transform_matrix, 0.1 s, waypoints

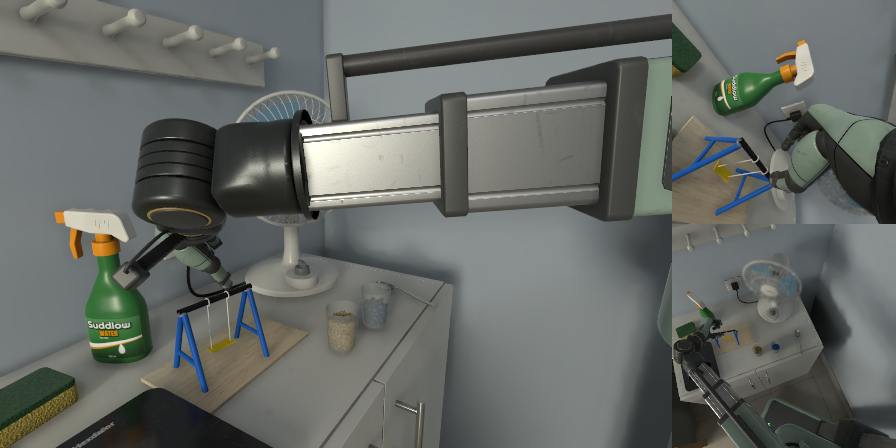R 564 -367 143, -36 -46 -81, 57 -80 20, 21, tips 15 21 124, 15 72 125, 7 42 71, -10 40 65. Camera 521 129 334, -24 -94 -25, -97 25 0
matrix: 0.740 0.566 -0.362 0.564 0.388 -0.800 -0.458 -0.367 -0.549 0.199 -0.812 0.143; gripper: 0.021; thumb: 0.015 0.021 0.124; index: 0.015 0.072 0.125; middle: 0.007 0.042 0.071; ring: -0.010 0.040 0.065

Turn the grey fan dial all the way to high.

matrix: 0.663 0.687 -0.297 0.549 0.483 -0.696 -0.532 -0.383 -0.572 0.209 -0.793 0.174; gripper: 0.027; thumb: 0.015 0.017 0.124; index: 0.015 0.076 0.125; middle: 0.007 0.043 0.074
